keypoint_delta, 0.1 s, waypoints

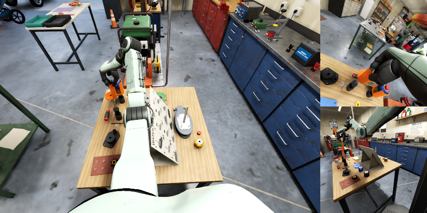R -275 518 628, -10 99 1, -99 -10 11, 1, tips 19 45 149, 31 66 149, 8 64 150, -13 52 67. Base. Head -42 49. Camera 1664, 0 75 66, 100 0 0

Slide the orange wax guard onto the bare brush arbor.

R504549500489500501498500500t500511496i499496499m499493496r500500500 B500500501 E501500
